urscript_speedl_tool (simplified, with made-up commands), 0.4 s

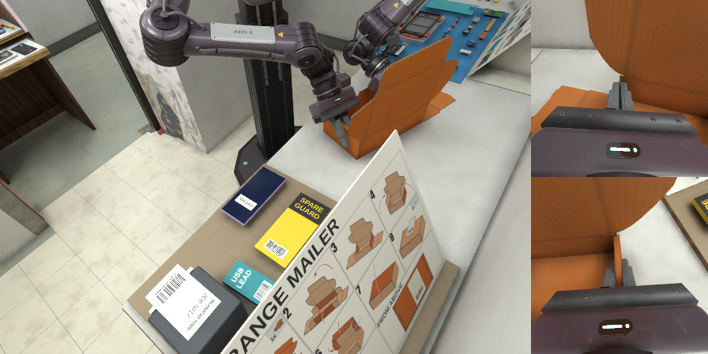R 141 591 589, 34 76 -55, -85 -1 -53, 9. L 332 565 688, 64 36 -68, -73 0 -68, 2. Base. Camera 627, -9 77 64, 99 11 0

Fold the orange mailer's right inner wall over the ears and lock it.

right: speedl(in_tool([0.002, 0.001, -0.003, 0.00, 0.00, 0.00]), a=5)
right: rq_move(239)
left: speedl(in_tool([0.000, 0.000, 0.000, 0.00, 0.00, 0.00]), a=5)
left: rq_move(255)
set_base([0.000, 0.000, 0.000])
